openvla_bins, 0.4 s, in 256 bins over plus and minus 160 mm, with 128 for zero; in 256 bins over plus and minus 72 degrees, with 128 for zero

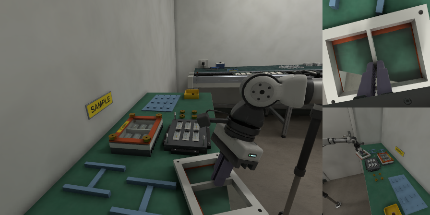R 136 170 406, -27 92 29, -17 -34 92, 5. Base. Camera 346, -6 -93 -36

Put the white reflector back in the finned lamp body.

127 119 124 128 128 128 0 128 128 128
